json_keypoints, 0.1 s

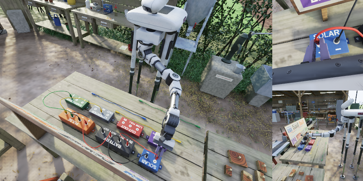R 920 388 108, 66 0 -75, -1 -100 0, 12. Base. Camera 1208 311 854, -67 -24 -71, -42 90 9
{"arm": {"points": [840.4, 388.3, 198.1, 919.7, 403.9, 108.0, 919.5, 372.3, 107.9]}, "base": [0.0, 0.0, 0.000]}

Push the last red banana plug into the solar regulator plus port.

{"arm": {"points": [840.0, 388.0, 193.0, 919.2, 397.8, 102.9, 919.1, 377.8, 102.9]}, "base": [0.0, 0.1, 0.000]}
